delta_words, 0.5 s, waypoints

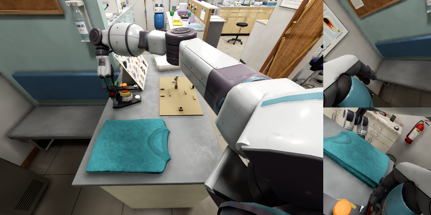R -293 431 595, 0 100 1, 3 1 -100, 15, tips 21 41 153, 34 75 155, 9 77 154. L -564 106 208, 0 100 0, 73 0 -68, 119, tips 22 14 152, 30 -130 154, 6 -130 154. Base. Head -47 45. Camera 572, 0 71 70, 100 0 0

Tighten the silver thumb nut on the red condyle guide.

R right 2 up 1 cw 52 close 15t502518495i498492497m499492497 L right 0 B500500500
